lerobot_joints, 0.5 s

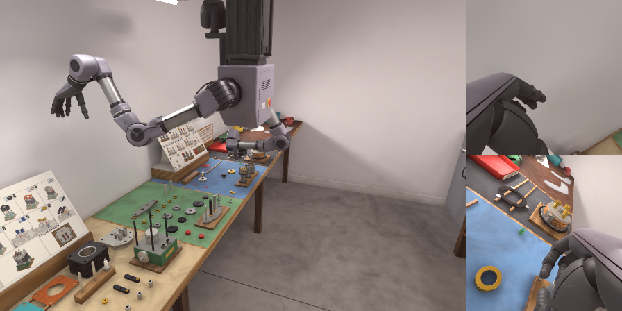R joints -33 4 119 -35 -91 98, 191 -401 940, -1 -3 -100, -8 -100 3, 4, tips 15 33 108, 22 60 110, 5 44 74, -11 40 66, -27 38 59. L joints 56 27 95 27 -114 3, 593 425 1370, 0 0 -100, -100 0 0, 96, tips 15 12 123, 26 -105 124, 5 -106 125, -16 -106 122, -40 -102 103. Torso joints 789. Base. Camera -425 1251 1618, 35 -87 -35, -93 -37 0
{"right_j1.pos": -33.4, "right_j2.pos": 4.5, "right_j3.pos": 118.8, "right_j4.pos": -34.9, "right_j5.pos": -91.0, "right_j6.pos": 97.8, "right_grip.pos": 4, "right_thumb_x.pos": 15.3, "right_thumb_y.pos": 32.7, "right_thumb_z.pos": 108.3, "right_index_x.pos": 22.1, "right_index_y.pos": 60.2, "right_index_z.pos": 110.1, "right_middle_x.pos": 5.0, "right_middle_y.pos": 43.7, "right_middle_z.pos": 74.0, "right_ring_x.pos": -11.3, "right_ring_y.pos": 40.1, "right_ring_z.pos": 65.9, "right_little_x.pos": -27.1, "right_little_y.pos": 37.7, "right_little_z.pos": 59.4, "left_j1.pos": 56.3, "left_j2.pos": 26.5, "left_j3.pos": 95.4, "left_j4.pos": 27.5, "left_j5.pos": -114.2, "left_j6.pos": 2.6, "left_grip.pos": 100, "left_thumb_x.pos": 15.0, "left_thumb_y.pos": 12.0, "left_thumb_z.pos": 123.1, "left_index_x.pos": 25.9, "left_index_y.pos": -105.4, "left_index_z.pos": 124.4, "left_middle_x.pos": 5.0, "left_middle_y.pos": -106.2, "left_middle_z.pos": 125.3, "left_ring_x.pos": -16.1, "left_ring_y.pos": -106.3, "left_ring_z.pos": 121.7, "left_little_x.pos": -39.7, "left_little_y.pos": -102.0, "left_little_z.pos": 103.2, "t1.pos": 788.5, "forward.pos": 0.0, "left.pos": 0.0, "turn_left.pos": 0.0}

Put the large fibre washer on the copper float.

{"right_j1.pos": -24.3, "right_j2.pos": 5.2, "right_j3.pos": 112.6, "right_j4.pos": -33.6, "right_j5.pos": -95.0, "right_j6.pos": 105.1, "right_grip.pos": 19, "right_thumb_x.pos": 15.2, "right_thumb_y.pos": 22.2, "right_thumb_z.pos": 108.8, "right_index_x.pos": 23.2, "right_index_y.pos": 70.3, "right_index_z.pos": 109.6, "right_middle_x.pos": 5.0, "right_middle_y.pos": 43.7, "right_middle_z.pos": 74.2, "right_ring_x.pos": -11.3, "right_ring_y.pos": 40.1, "right_ring_z.pos": 66.1, "right_little_x.pos": -27.1, "right_little_y.pos": 37.7, "right_little_z.pos": 59.5, "left_j1.pos": 56.3, "left_j2.pos": 26.5, "left_j3.pos": 95.5, "left_j4.pos": 27.5, "left_j5.pos": -114.2, "left_j6.pos": 2.7, "left_grip.pos": 100, "left_thumb_x.pos": 15.0, "left_thumb_y.pos": 11.9, "left_thumb_z.pos": 123.1, "left_index_x.pos": 25.9, "left_index_y.pos": -105.4, "left_index_z.pos": 124.4, "left_middle_x.pos": 5.0, "left_middle_y.pos": -106.2, "left_middle_z.pos": 125.3, "left_ring_x.pos": -16.1, "left_ring_y.pos": -106.3, "left_ring_z.pos": 121.7, "left_little_x.pos": -39.7, "left_little_y.pos": -102.0, "left_little_z.pos": 103.2, "t1.pos": 788.5, "forward.pos": 0.0, "left.pos": 0.0, "turn_left.pos": 0.0}
